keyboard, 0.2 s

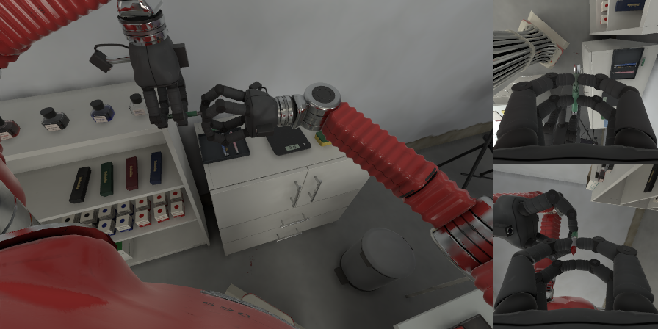R -90 271 334, -99 1 -15, -1 99 14, 2, tips 18 -11 131, 18 8 131, -18 6 130, -18 -6 130. L -141 276 344, 2 100 0, -17 0 99, 3, tips 19 10 130, 18 -9 130, -18 -10 130, -18 10 130. Camera 1489, 0 77 64, 100 0 0

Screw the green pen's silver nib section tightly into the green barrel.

R> r5 k17 e1 l3 x2 L> x3
